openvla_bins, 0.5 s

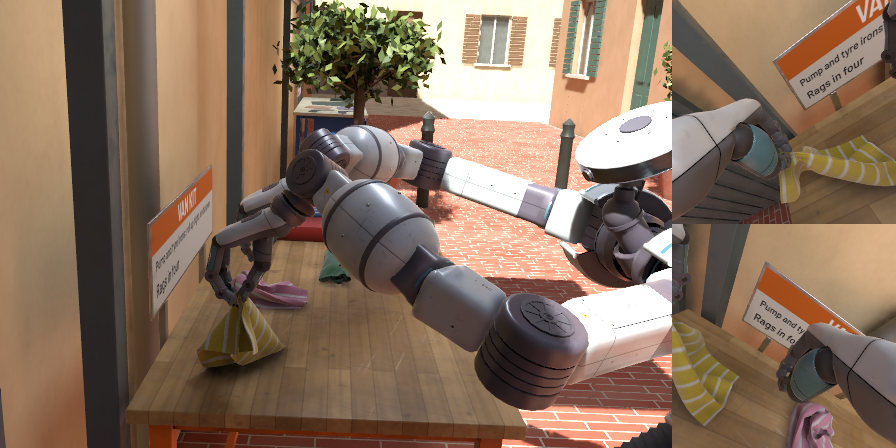R -165 61 1429, -12 96 26, -99 -12 -2, 0, tips 21 55 150, 30 68 153, 6 67 153. L -172 121 1193, -12 96 24, 99 12 1, 0, tips 22 -52 151, 30 -70 154, 6 -68 153. Base. Camera 1459, 4 -97 -26

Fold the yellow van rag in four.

120 124 130 128 126 127 0 127 122 131 128 130 131 128 127 130 123 124 130 128 126 128 0 128 128 128 128 128 128 128 128 128 128 128 128
